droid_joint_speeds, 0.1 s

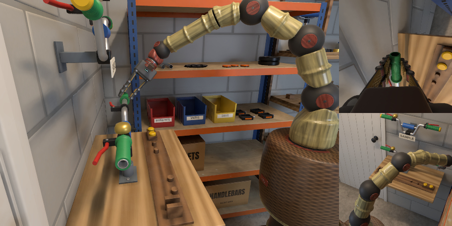R joints 23 22 27 68 51 44 21, 820 -171 204, 61 33 -72, -73 -12 -67, 29. Torso joints 154. Base. Camera 639 767 435, -2 -95 -32, -100 2 0

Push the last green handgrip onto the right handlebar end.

[-0.02, -0.04, 0.01, 0.04, 0.01, -0.02, 0.00, 0.85, 0.000, 0.000, 0.000, 0.00]
